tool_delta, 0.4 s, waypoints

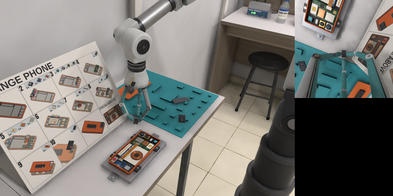R -25 606 761, 0 100 0, -75 0 66, 19, tips 0 -16 199, 14 8 200, -14 8 199. Base. Camera 626, 1 56 83, 100 -3 0

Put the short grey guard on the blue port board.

R500500506500500500501t500500500i500500500m500500500 B500500500
